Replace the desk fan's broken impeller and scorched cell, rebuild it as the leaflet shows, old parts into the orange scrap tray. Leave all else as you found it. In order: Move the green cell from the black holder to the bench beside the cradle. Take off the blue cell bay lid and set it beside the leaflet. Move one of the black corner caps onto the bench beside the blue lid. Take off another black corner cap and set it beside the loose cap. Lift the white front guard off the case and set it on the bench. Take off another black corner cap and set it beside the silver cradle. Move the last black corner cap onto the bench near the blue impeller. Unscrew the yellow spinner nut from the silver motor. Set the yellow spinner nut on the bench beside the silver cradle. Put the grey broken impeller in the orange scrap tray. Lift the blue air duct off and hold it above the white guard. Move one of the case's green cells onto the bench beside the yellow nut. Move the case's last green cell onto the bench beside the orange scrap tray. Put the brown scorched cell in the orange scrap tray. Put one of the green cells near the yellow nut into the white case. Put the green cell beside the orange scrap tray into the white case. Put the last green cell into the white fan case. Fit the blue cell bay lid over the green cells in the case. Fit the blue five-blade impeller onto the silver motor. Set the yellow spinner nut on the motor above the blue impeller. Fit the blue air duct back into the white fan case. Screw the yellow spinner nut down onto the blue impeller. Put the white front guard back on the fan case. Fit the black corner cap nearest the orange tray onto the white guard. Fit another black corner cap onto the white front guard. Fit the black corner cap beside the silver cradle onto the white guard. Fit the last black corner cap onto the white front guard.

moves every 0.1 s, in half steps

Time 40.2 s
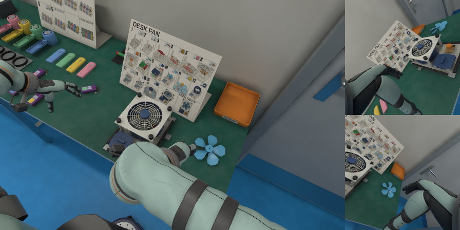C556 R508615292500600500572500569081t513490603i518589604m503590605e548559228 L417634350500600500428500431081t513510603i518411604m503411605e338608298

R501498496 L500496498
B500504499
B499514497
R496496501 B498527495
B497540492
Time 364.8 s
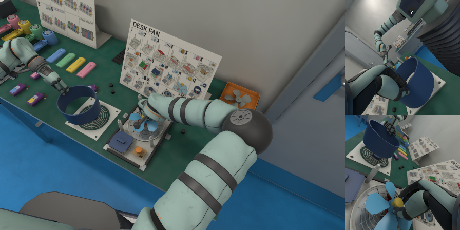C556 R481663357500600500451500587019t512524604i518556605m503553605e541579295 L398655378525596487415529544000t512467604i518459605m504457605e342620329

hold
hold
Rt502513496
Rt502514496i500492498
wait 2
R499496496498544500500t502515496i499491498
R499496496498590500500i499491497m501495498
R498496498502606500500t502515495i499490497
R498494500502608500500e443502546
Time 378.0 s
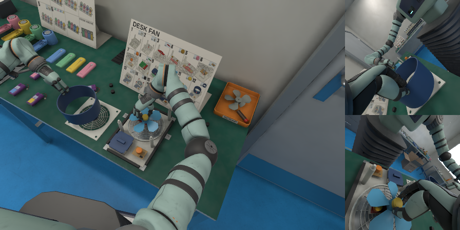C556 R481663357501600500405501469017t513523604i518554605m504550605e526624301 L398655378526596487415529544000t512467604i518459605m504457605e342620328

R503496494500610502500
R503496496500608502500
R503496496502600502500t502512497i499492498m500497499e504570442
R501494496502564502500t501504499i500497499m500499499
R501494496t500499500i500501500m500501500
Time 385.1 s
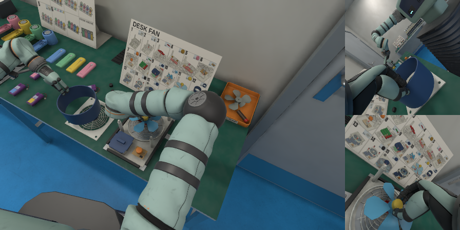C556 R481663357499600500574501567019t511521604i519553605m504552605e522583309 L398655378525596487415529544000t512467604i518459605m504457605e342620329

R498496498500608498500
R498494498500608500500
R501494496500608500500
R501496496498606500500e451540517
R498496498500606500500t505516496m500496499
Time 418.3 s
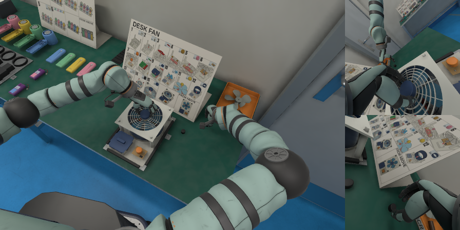C556 R547674361500600500493500600030t512518604i517560606m503560605e555586278 L482658357500600500401500512032t513485604i518440605m503441605e393624331

Lt500501500i500499500m500499500
Lt500501500i500499500m500498500
Lt500502500i500498500m500498500
Lt500502500i500498500m500498500
Lt500506500i500493500m500493500
Lt500509500i500488500m500489500
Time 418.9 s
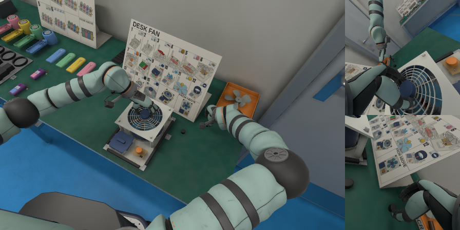C556 R547674361500600500493500600030t512518604i517560606m503560605e555586278 L482658357500600500401500512043t512490605i518435605m503436605e393624331

Lt501509499i499488499
Lt500503500i499490499m501493500
Lt500498500i499497500m501495500
Li500502500
Li500504500
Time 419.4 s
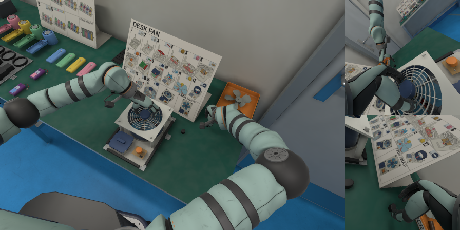C556 R547674361500600500493500600030t512518604i517560606m503560605e555586278 L482658357500600500401500512055t512494604i517426605m504427605e393624331

Li500502500m500499500
Lt501493500i500504501m500503500
R496498497 Lt501487499i500507500m500506500
R496510497 Lt501486499i500508500m500506500
R498522498 Lt500493500m500503500
R498526498 Lt500494500i500504500m500505500
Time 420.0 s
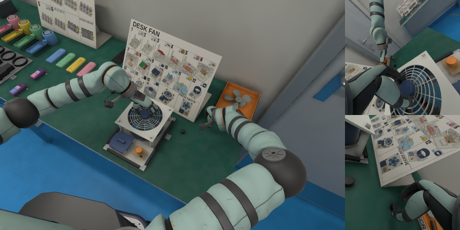C556 R547677361500600500493500600030t512518604i517560606m503560605e555588279 L481658357500600500401500512039t513485604i517434605m504432605e393624331

R498522498502502500500 Lt500496500i500502500
R496512497 Lt500505500i500497500m500499500
R496502497 Lt499510500i500492500m500493500
Lt500511499
Lt500510499
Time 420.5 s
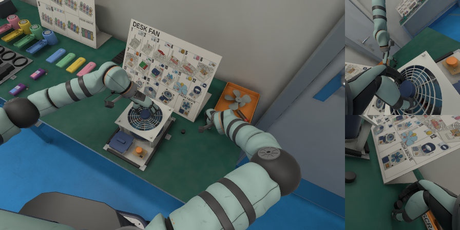C556 R548680361500600500494500600030t512518604i517560606m503560605e554590280 L482658357500600500401500512050t513492605i517430605m504430605e393624331

Lt500505500
Lt500499500
Lm499499500
L498496498t500497500
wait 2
L496472497t500499500
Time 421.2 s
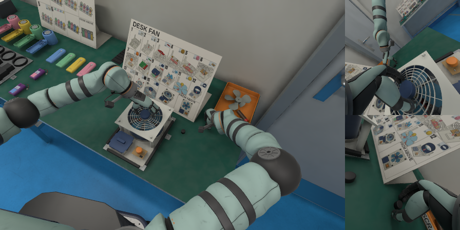C556 R548680361500600500494500600030t513518604i517560606m503560605e554590280 L482658357500600500401500512053t513494604i517428605m503428605e393624331

R497496495t500502500i500496500m500498500 L496450499t500496500i500503500m500503500
Rt500505500i500494500m500496500 L489456508500496500500t500491500i500509500m500508500
Ri500494500m500496500 L477472519500490500500t500498500i500502500m500503500
Rt500504500i500494500m500496500 L460486541500482500500t500494500i500503500m500501500
Rt500504500i500494500m500496500 L443498559500474500500t500499500i500502500m500502500
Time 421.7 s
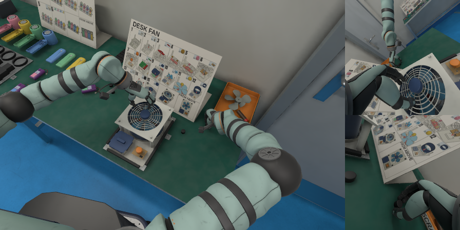C556 R548680360500600500494500600021t513522604i517554606m503556605e554590280 L477650362500600500400500504044t513488604i517433605m503432605e390620334

Rt500504500i500494499m500496500 L433510569500470500500t500496500i500505500m500505500
Rt500504500i500494499m500496500 L431520573500470500500t500496500i500505500
Rt500499500i500499500m500496500 L433530571500470500500t500496500i500504500m500505500
Rm500496500 L433536571502468500500t500498500i500502500m501500500
Rm500496501 L433538571502468500500t500493499i500505499m500502500
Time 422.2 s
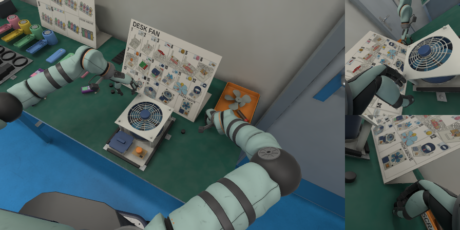C556 R548680361500600500494500600015t512523605i518550606m503551605e554590280 L461656380500600499402500478033t513484604i517439605m503438605e379623334

Rm500496501 L433538569502470500500t500501500i500501500m501500500
Rm500495500 L433538569502470500500t500496500i500504500m500503500
Rt500504499i500497499m500499499 L433536571502470500500t500501500i500498500m500501500
Rt501509498i500494498m500499498 L433538569502470500500t500501500
Rt500508498i500495498 L436536566502470500500
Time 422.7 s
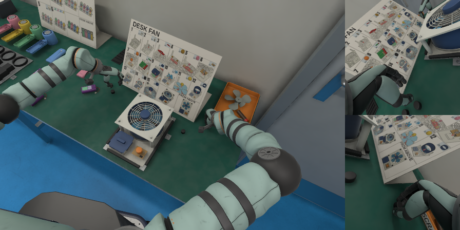C556 R548680361500600500494500600013t513523604i518549605m503548605e554590280 L442668403501600500414500449029t513481604i517440605m503439605e377624334

Rt500508499m500498499 L448528555502474502500
Rt500508498i500495499m500497499 L462520539502482502500
Rt501509498 L479508519502490500500
Rm500496499
Ri499494498
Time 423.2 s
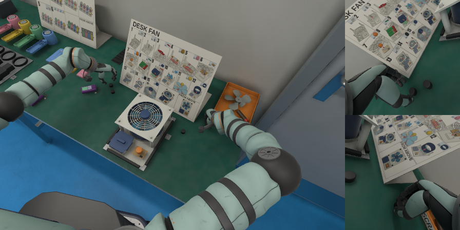C556 R548680361500600500494500600011t512525604i518548606m503548605e554590280 L433674413500600500423500437030t513482604i517439605m503439605e381622334

L499496496
hold
hold
hold
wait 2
L497496492
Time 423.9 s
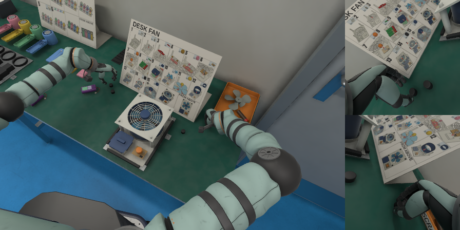C556 R548680361500600500494500600011t512525604i518548606m503548606e554590280 L434674413500600500423500437030t513482604i517439605m503439605e381622334

hold
hold
L499496496
hold
R496494497 L499498496
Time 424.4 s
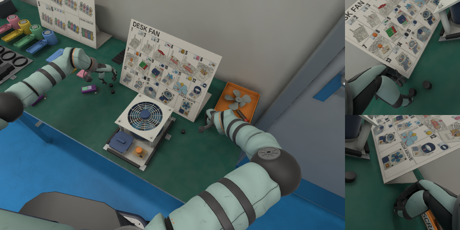C556 R548680361500600500494500600011t512525604i518548606m503548606e554590280 L434674412500600500423500437030t513482604i517439605m503439605e381622334

R496478497 L499510496
R494462497 L499520496
R482458497500496500500 L496524497
R468456499500492500500 L497522495
R447452501502488500500 L497512495
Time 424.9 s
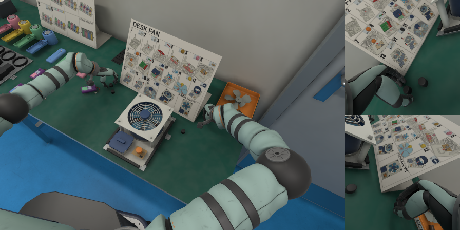C556 R543671361500600501490499600011t512525604i518548606m503547606e555585278 L434680413500600500422500437030t513482604i517439605m503439605e385623334

R427448502502484500500
R417444504502482500500
R415444504502482500500t501510497i499492497m501496498 L497494493
R415448502502480500500t501512497
R413454504502480500500i499491497e481478521
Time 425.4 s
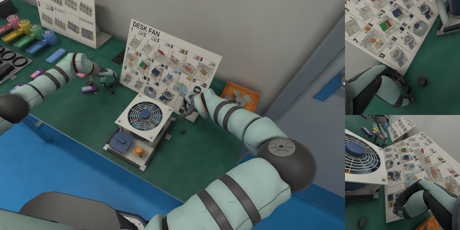C556 R524658363500600503475497597010t512525604i517548605m503547605e553578279 L434680413500600500423500437030t513482604i517439605m503439605e385623334

R413470504502480502500e478484529
R417486502502480502500i500492497
R437494501502484500500t501509498i500494498
R462498501502490500500
R480498499m500497499
